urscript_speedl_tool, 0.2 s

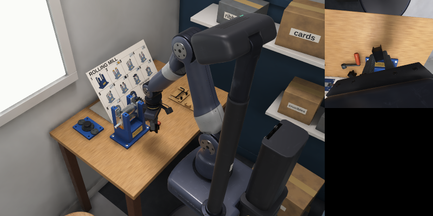R -41 1036 991, 0 100 0, -31 0 -95, 26. Base. Camera 1171, 0 68 73, 100 0 0

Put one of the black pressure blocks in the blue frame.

speedl(in_tool([-0.080, 0.010, -0.230, 0.01, 0.00, 0.35]), a=5)
rq_move(221)
set_base([0.000, 0.000, 0.00])
